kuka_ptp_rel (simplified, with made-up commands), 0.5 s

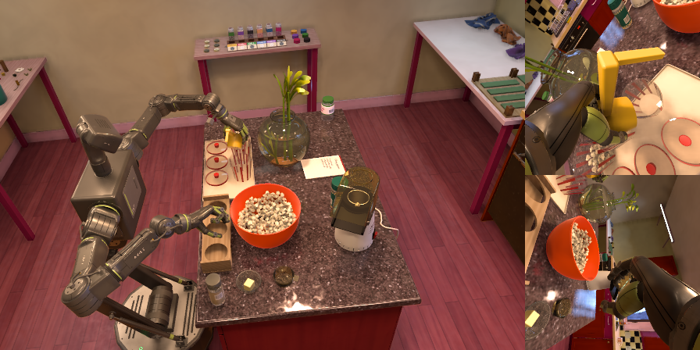R joints 144 78 -124 128 85 -36 -20, 472 -235 1198, 71 -7 -70, 34 91 25, 42, tips 15 19 124, 24 75 125, 6 76 125, -10 40 66, -21 39 59. L joints 110 74 -95 101 86 -74 16, 485 389 1105, -9 8 -99, -98 17 10, 68, tips 16 -7 125, 21 -89 126, 4 -90 126, -13 -91 121, -28 -85 109. Torso joints 450. Base. Camera 671 -1177 2267, -3 75 -66, 100 -2 -7

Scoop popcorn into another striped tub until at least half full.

R: PTP_REL {A1 -0.01, A2 0.04, A3 -0.01, A4 -0.01, A5 0.03, A6 0.01, A7 -0.07}
R: GRIP(42.2)
L: PTP_REL {A1 -4.12, A2 1.42, A3 1.05, A4 -12.86, A5 20.35, A6 3.72, A7 -8.81}
L: GRIP(52.7)
